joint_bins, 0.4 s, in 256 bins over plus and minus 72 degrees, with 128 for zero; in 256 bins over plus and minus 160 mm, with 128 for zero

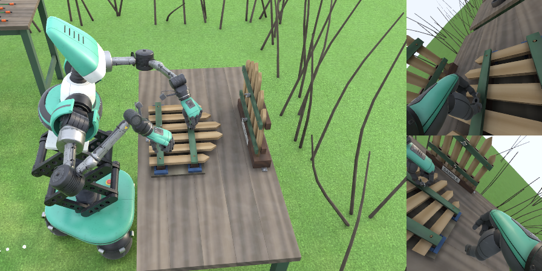R joints 154 95 -109 125 86 -87 31, 432 -358 200, 0 -1 -100, 100 0 0, 24, tips 15 19 125, 15 74 126, 6 43 74, -10 41 66, -21 39 60. L joints 94 17 -74 86 73 -65 12, 564 -100 79, 2 -3 -100, -57 82 -4, 6, tips 17 -32 125, 16 -62 125, 7 -45 62, -10 -43 56, -22 -38 55. Torso joints 174. Base. Camera 451 -1496 1405, 9 70 -70, 99 -10 2

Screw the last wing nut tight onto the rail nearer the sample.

128 128 128 128 128 128 128 64 128 128 128 128 128 128 128 128 128 128 128 128 128 128 128 129 125 128 123 130 127 126 28 128 133 128 127 122 129 128 128 128 128 128 128 128 128 127 128 128 128 128
